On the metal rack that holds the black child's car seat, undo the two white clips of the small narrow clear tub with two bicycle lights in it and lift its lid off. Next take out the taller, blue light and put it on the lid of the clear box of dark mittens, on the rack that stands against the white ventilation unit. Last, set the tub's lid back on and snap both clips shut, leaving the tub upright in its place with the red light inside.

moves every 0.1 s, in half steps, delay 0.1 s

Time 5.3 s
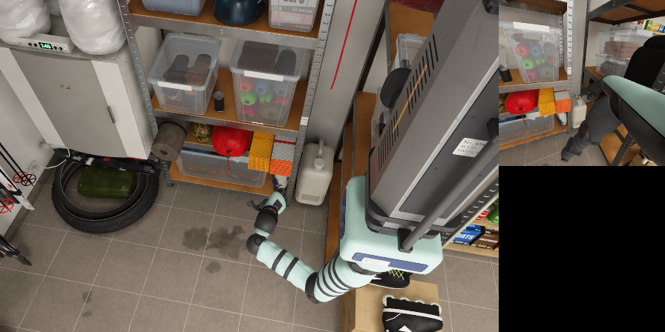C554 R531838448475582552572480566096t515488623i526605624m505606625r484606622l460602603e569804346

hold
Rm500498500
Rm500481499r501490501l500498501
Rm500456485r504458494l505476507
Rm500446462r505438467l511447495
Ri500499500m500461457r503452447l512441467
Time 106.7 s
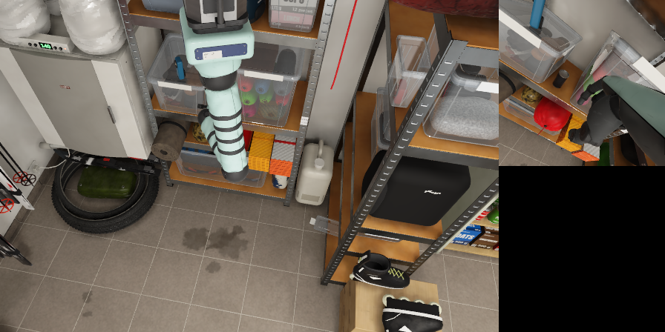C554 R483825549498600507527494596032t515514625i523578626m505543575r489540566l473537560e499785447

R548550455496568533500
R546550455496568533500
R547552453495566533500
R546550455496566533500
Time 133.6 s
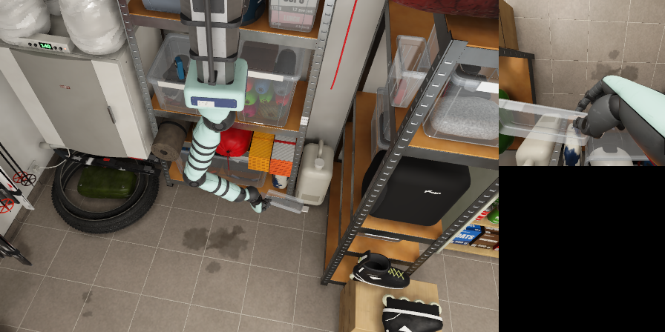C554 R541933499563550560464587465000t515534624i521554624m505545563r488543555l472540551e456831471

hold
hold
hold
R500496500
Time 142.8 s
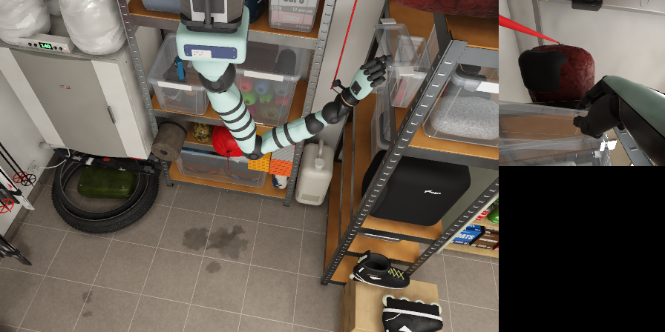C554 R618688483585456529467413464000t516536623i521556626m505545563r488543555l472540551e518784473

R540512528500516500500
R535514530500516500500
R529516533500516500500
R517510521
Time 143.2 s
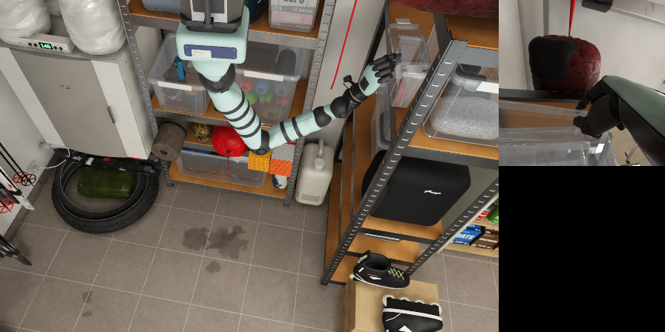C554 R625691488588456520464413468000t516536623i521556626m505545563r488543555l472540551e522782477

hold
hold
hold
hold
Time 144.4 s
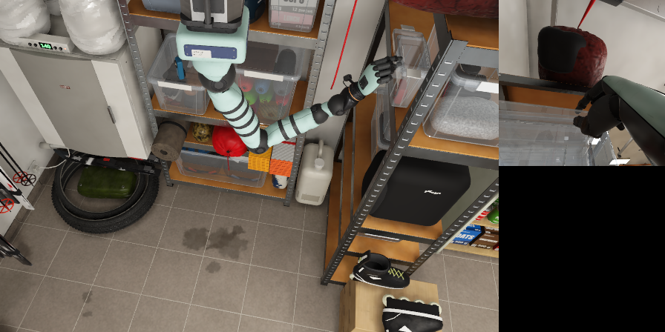C554 R627695490592464515470409471000t516536623i521556626m505545563r488543555l472540551e520783479

hold
hold
hold
R500504500
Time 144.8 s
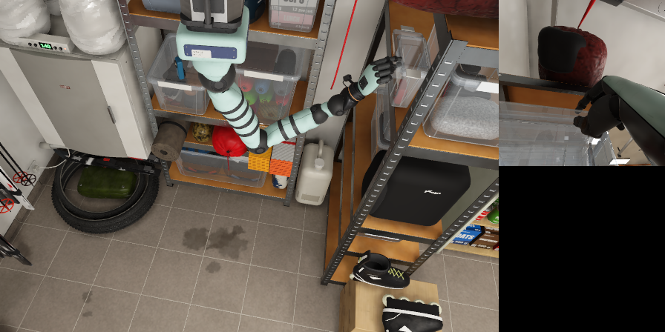C554 R627695490592464515470409471000t516536623i521556626m505545563r488543555l472540551e520783479

R500506500t507525489i498475487
Rt502509497i499491497
Rt500499500i500501500
hold
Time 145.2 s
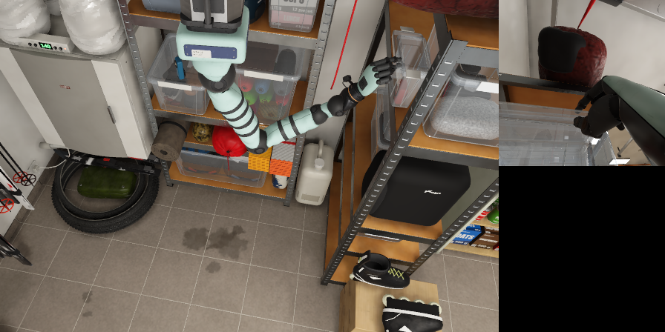C554 R627696490592464515470409471000t515536623i521557626m505545563r488543555l472540551e519783478

Rt501500500
Rt501499500i500500499
Rt501497500i500502500
Rt501496500i500503500
Rt501496500i500503500
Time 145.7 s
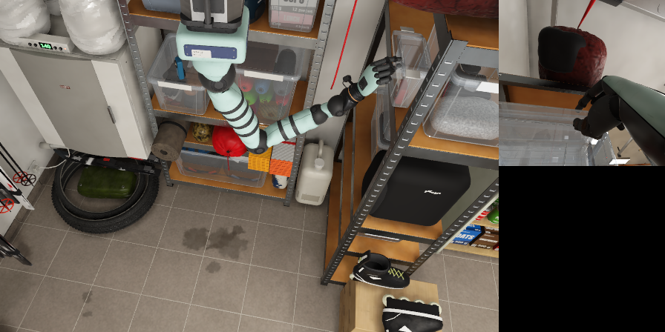C554 R627696490592464515470409471004t515533623i522560626m505545563r488543555l472540551e519783478

R498500499t500493501i500506500m500499505r500498505l500498503
R491500500t500490501i501507500m500498507r500499505l500499504
R472502499t499490501m500499507r500499505l500499504
R457500499496502500500t499497501i500501500m500500506r500499505l500499504
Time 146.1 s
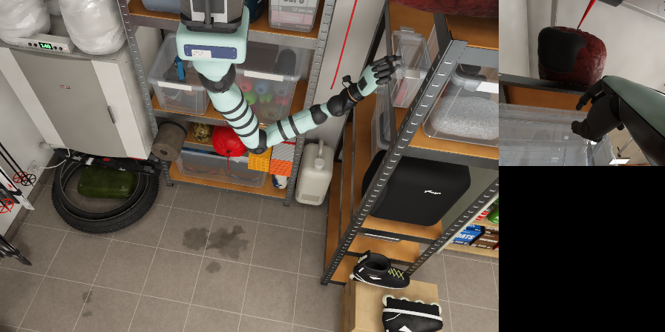C554 R626696490592464515470409471014t516526624i522566626m505543567r488541559l473539554e519783478

R466500503480508502500t499498500i500503500r500499505l500499504
R483498508464514502500t500497500i501506500m500500503l500499503
R494498513449520502500t500493500i501509500r500500502
R499498517439524504500t500490500i501510500
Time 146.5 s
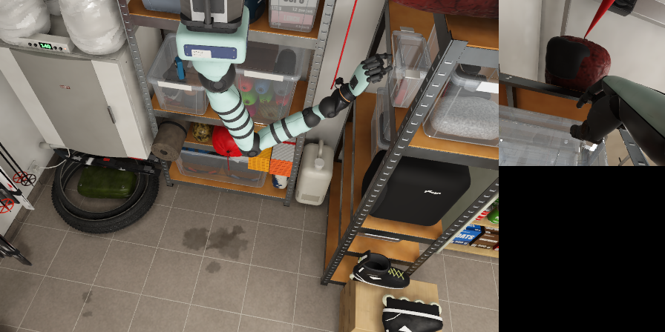C554 R619696491594468515469405491023t515520624i523572626m505543574r489540565l473538559e513785475

R499498517435524504500t500489500i501511500
R501498518433524503500t500489500i501511500
R501500518433526503500i501508500
R500498520432526505500
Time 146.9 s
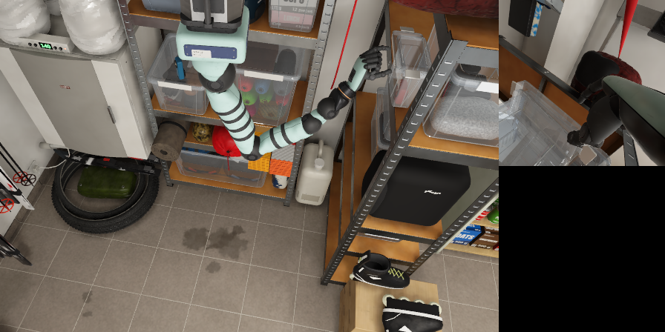C554 R619696494597476510474411537041t515508624i524585626m505543574r489540566l473538559e515785471

R500498520434524506500
R502498520435524504500
R502500520435524504500
R500500520435524504500
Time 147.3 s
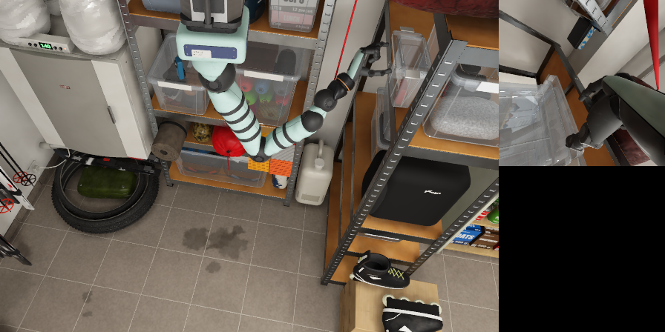C554 R620697499598482500490445583047t515504624i524589626m505543574r489540566l473538559e526780467

R501500518439524504500
R504498515447520505500
R511498509465514504500
R521500503481508503500
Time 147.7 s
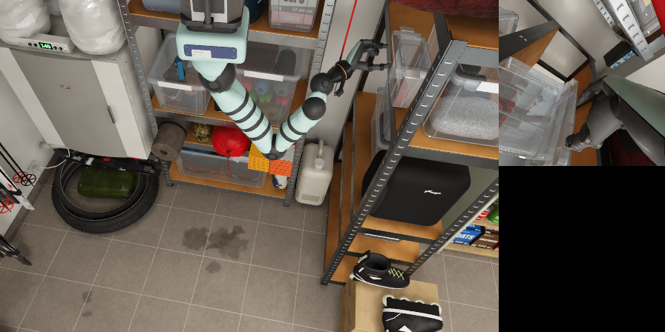C554 R620696502598482491507485599047t515504624i524589626m505543574r489540566l473538559e538773466

R523502501
R522500499497500501500
R518500499
R516500498
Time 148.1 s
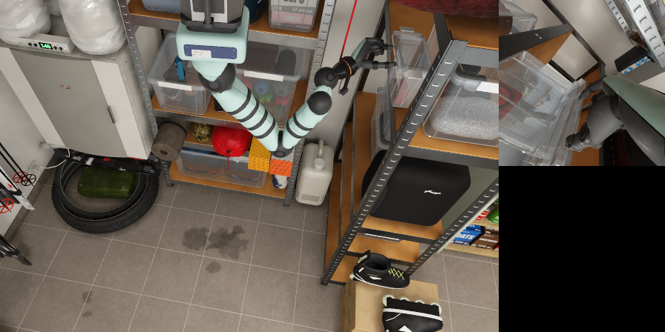C554 R625697502598483489509491599047t515504624i524589626m505543574r489540566l473538559e540771466

R519500497
R517500496
R510500498
hold
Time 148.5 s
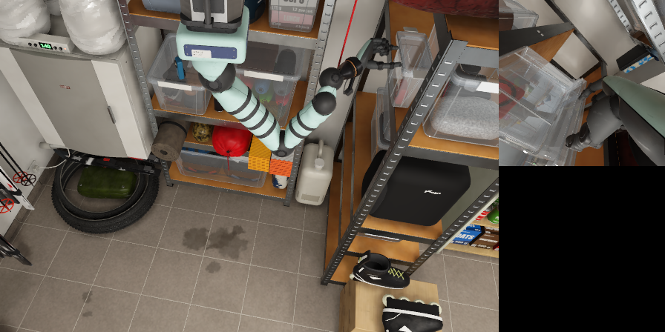C554 R628697502598483489509491599047t515504624i524589626m505543574r489540566l473538559e541771466

hold
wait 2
R497482507500498509500t500502500i500498500
R500464511503498519500t500508500i499492500m500500499r500500499
R516462509504500521500t500501500i500499500m500501500r500499500
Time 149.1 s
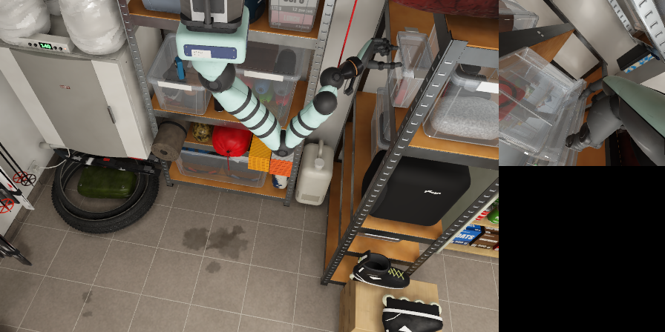C554 R628696502598485490509491599047t515504624i524588626m505543574r489540566l473538559e544768466

R534474508503500523500t500505500i499495500r500499500
R547484507502500520500t500498500i500502500r500500501
R553492504502500516500i500502500
R544500504501500512500
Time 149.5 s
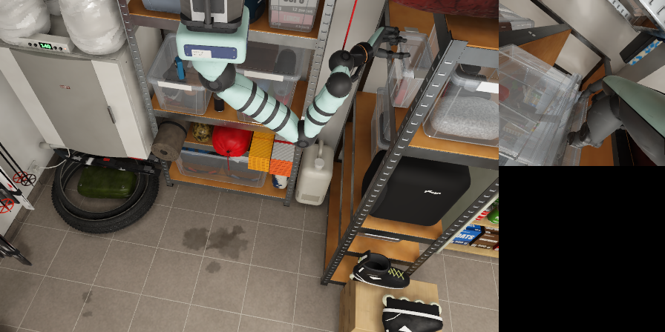C554 R636690504599503490511490599041t515508624i524584626m505544574r489540566l473538559e561751465

R531504503502500510500
R517508501502500510500
R509510500500500509500
R504508500499500506500
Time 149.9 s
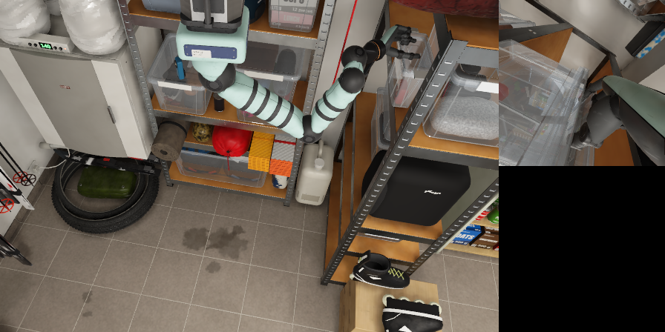C554 R642691505599510490511490599044t515507624i524586626m505544574r489540566l473538559e563748465

hold
hold
R499502497
R500500496
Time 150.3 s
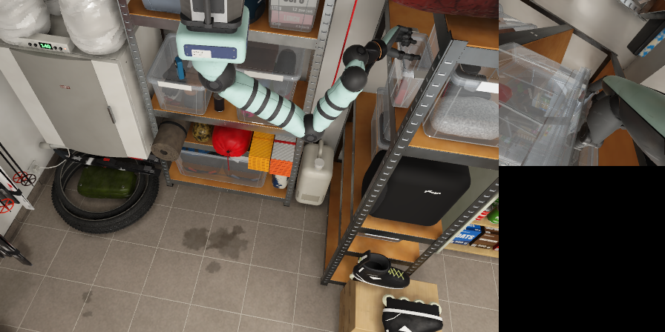C554 R643692504599512490512490599044t515507624i524586626m505544574r489540566l473538559e563747465

R500500496
R500502496
Rt501505500i500494500m500500499r500500499
R499500497t501511500i499489500m500500497r500500497l500500497
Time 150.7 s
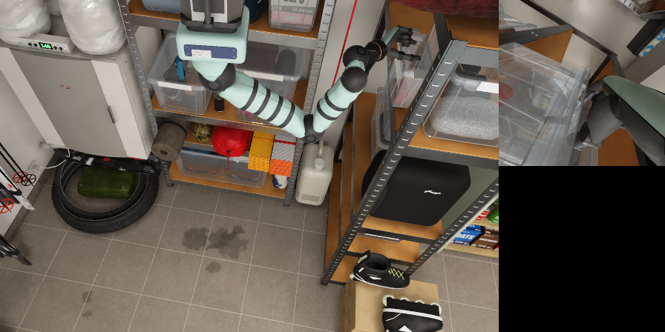C554 R643692504599512490511490599044t515507624i524587626m505544574r489540566l473538559e563747464

Rt501513499i499485499
Rt500507500i499492500m500500497r500500497
Rt500499500i500501500m500500497r500500497l500500498
Rt500494500i501505500m500500497r500500497l500500498
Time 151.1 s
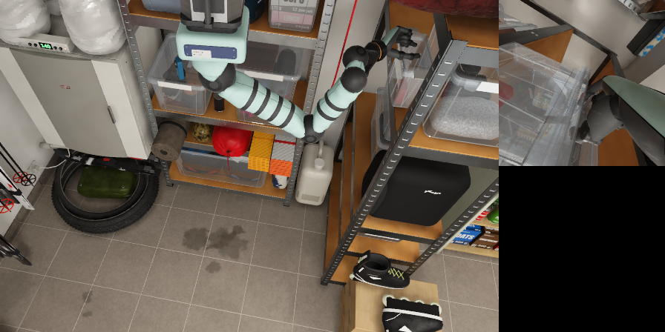C554 R643692504599512490511490599027t515518624i523576626m505544570r489540563l473538556e563747464

Rt500497500i500502500m500499504r500500504l500500504
Rt500495500i501505500m500500505
Rt500493500i501509500
Rt500493500i501512500
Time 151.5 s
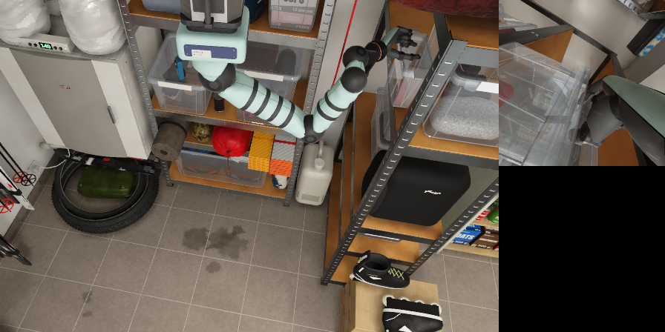C554 R643692503599512490512490599034t515513624i523580626m505544573r489540566l473538559e563747464

Rt500495500i501510500m500500501
R500500500t500497500
hold
R500502500
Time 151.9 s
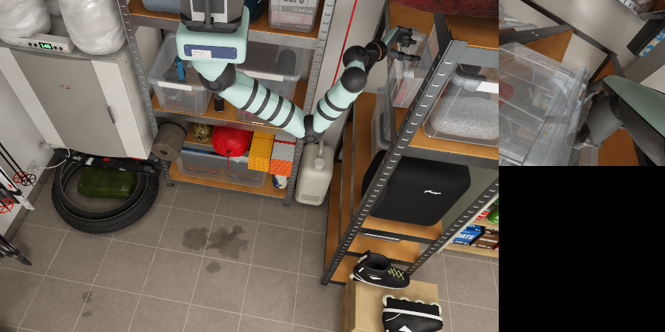C554 R643692503599512490512490599046t515506624i524590626m505544574r489540566l473538560e563747464

Ri500500499
hold
Ri500499500
hold
Rt501501500i500498500
Ri500498500
Ri500498500
R499502497i500498500
R500502496i500497500
R500502496i500497501
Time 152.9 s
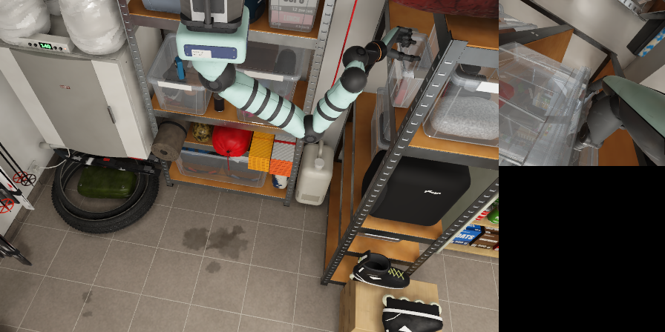C554 R642692503599512490511490599045t515506624i524588625m505544574r489540566l473538560e563747464

R500502496i500496501
R500502496
hold
Ri500497500
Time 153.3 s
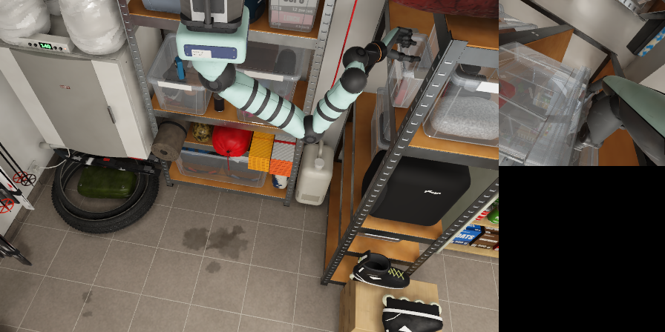C554 R642692503599512490511490599044t515506625i524586626m505544574r489540566l473538560e563747463

hold
Ri500496500
Rt502499501
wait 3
R499502497
R500502496t502500499
R500502496
R500502496
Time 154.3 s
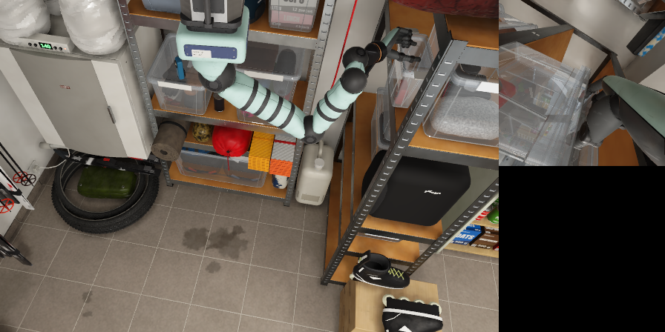C554 R642692502599512490512490599043t515507625i524585626m505544574r489540566l473538560e563747463

Rt501499500i500499500
Rt501499500
Ri500500499
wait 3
R500506500
R500510500t501500500i500501501
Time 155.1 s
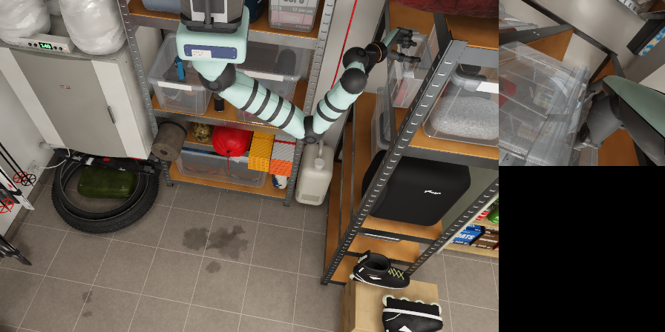C554 R642692502599512490512490599043t515507624i524585625m505544574r489540566l473538560e563747463

R498512499
R498514499
R500518500
R500520500t503499500
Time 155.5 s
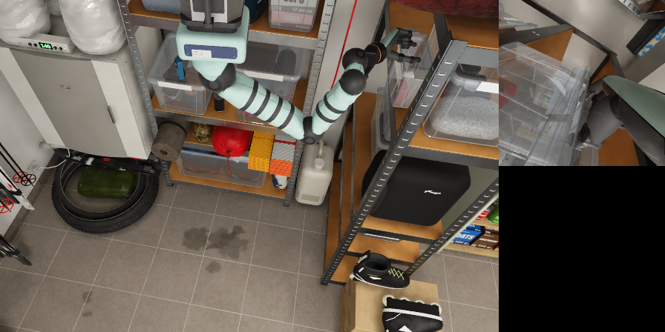C554 R642692502599512490512489599043t514508624i524586626m505544574r489540566l473538560e562748463

Ri500501500
hold
Rt505500500
Ri500502500
Rt506500500
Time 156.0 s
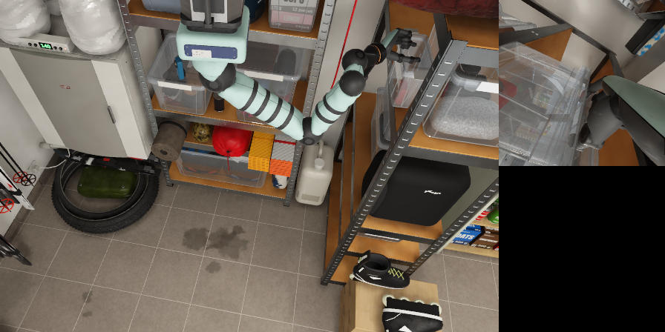C554 R642692502599511490511488599043t513507624i524585626m505544574r489540566l473538560e562749463

hold
R502516501497500501500i500504500
R500500500495500496500t507497501i501506500
R495480498498500490500i501507500
R475472487510496482500t506496500i501507499
R455476474525492478500t500502500i500500499
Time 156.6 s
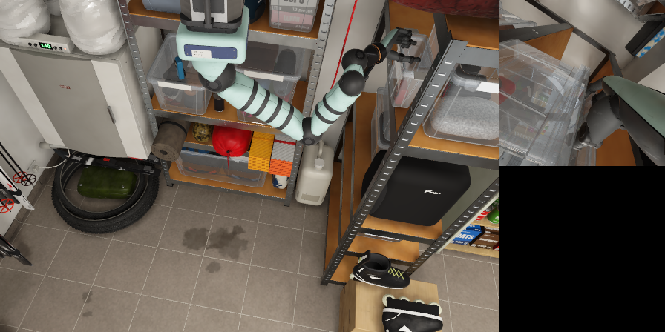C554 R642690502599508490511489599047t518505624i524590626m505544574r489540566l473538560e562749463

R440482458542490479500t496506500i499494500
R437484450554488482500t495510500i499490500
R456490446559488495500t497511500i499489500
R479492447561486509500t499510500i499489500
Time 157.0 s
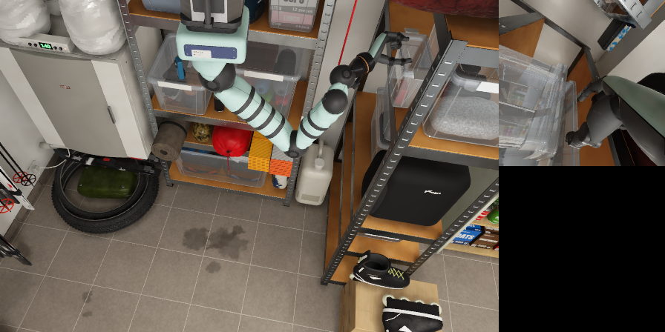C554 R630685494600496497501460592040t516510624i524586625m505544574r489540566l473538560e549763457

R493494447563486516500t500508500i499489500
R496498448559488519500t500504499m500500499r500500499l500500499
R501498452554490517500t500496500i500501500m500499500r500501500l500500499
R511500461544490515500t500498500i500499500r500500501l500499500
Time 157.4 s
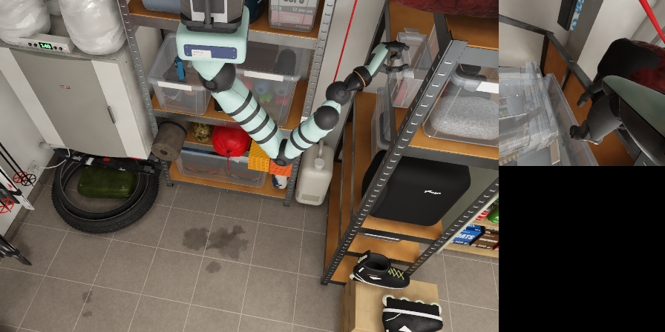C554 R627685483599506508500423564023t515521624i523572625m505544574r489540566l473538560e541768454

R532502472528494510500i500499500r500500501l500500501
R551502483512498503500t501515498i499485497m500500498r500500498l500500499
R546508494t500501500i500500501m500501500r500500499l500501500
R530514496t500503500i500498500
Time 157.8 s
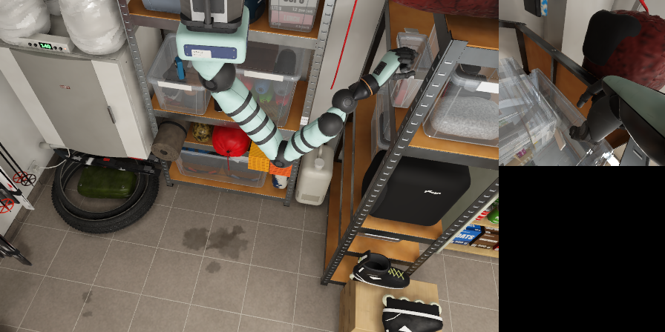C554 R634685476598512515504411545019t516522624i522568625m505543574r489540566l473538559e541768453

R514518497t499496501i500506501r500500501l500500501
R505520498
R500524500
R501526503t500496500
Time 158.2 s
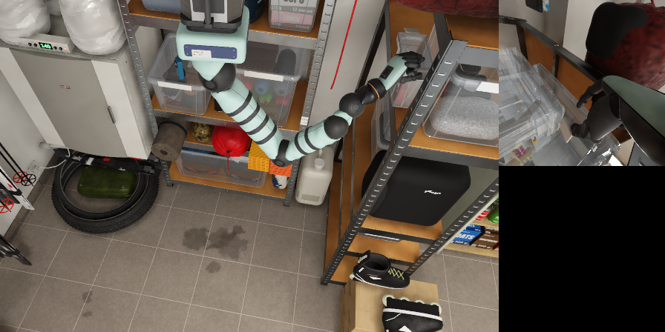C554 R638689476598511515503411546017t514526624i523571625m505544574r489540566l473538560e540769454

R501524507502500501500t501494500
R501520512
R503516514t501496501
R502514516t501497501
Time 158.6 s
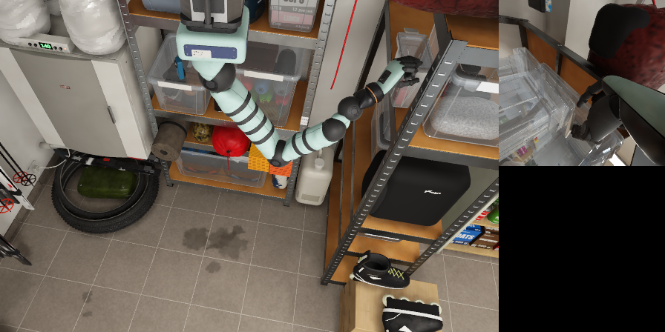C554 R638693477598511515503411545021t514521624i523571625m505544574r489540566l473538560e538771456

hold
R500502504t501501500
Rt500502500
R500500500t500502500
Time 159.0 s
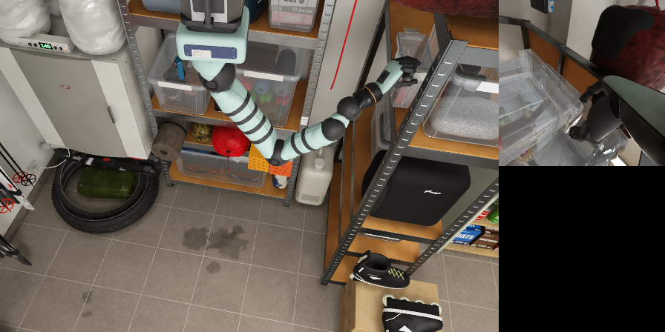C554 R638695479598511515504411545024t515519625i523571625m505544574r489540566l473538560e537773458

Rt500502500
hold
R496500498
R479500493
R459502489
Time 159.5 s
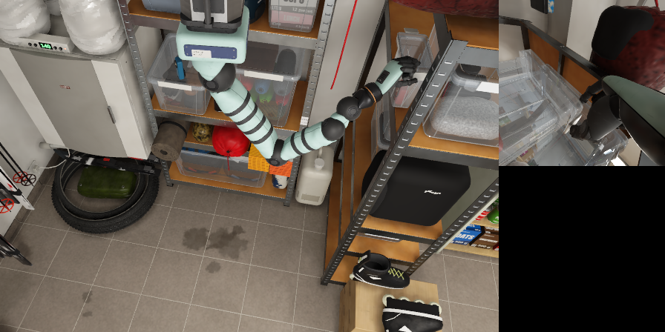C554 R637695479598511515503411545022t515521625i523571625m505544574r489540566l473538560e537773457

R441508494507500494500
R434518506514498489500
R451536518527496479500
R473548523537496470500
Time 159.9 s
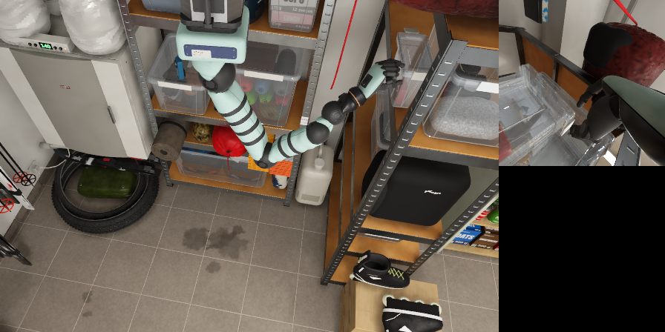C554 R624698480599501517495406535022t515521625i523571625m505544574r489540566l473538560e522781462

R482556525540496467500
R486556527540498467500
R489554541540500467500
R493548560538504468500
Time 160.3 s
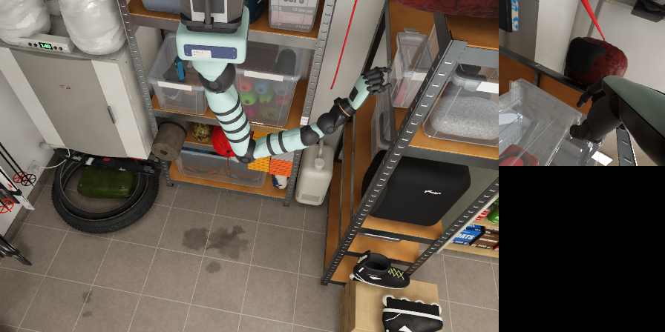C554 R620709486595472515471404505022t515521625i523571625m505544574r489540566l473538560e507787472

R503532589529510478500
R511514614523516488500
R517502625518520495500
R519494626512520497500
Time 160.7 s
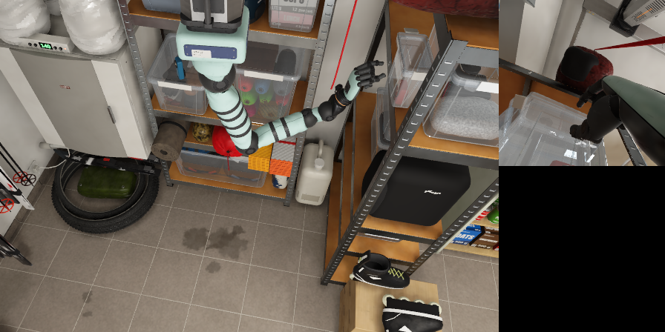C554 R621713505592460501461408492022t515521625i523571625m505544574r489540566l473538560e510786480

R519470615505520502500
R520444600501522507500
R519418581496524514500
R520400563491522516500
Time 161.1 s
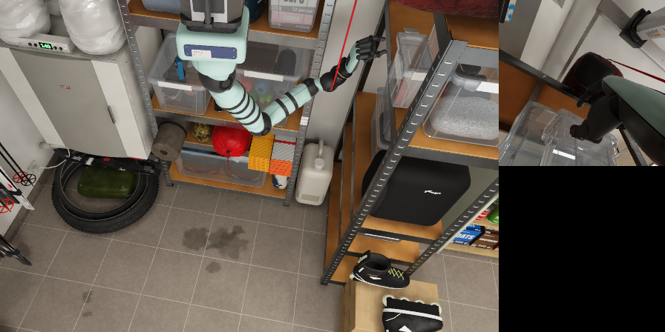C554 R625704528592463485462408495022t515521625i523571625m505544574r489540566l473538560e521779497

R517400551488520517500
R518412543489516515500
R526444525493510510500
R538476508
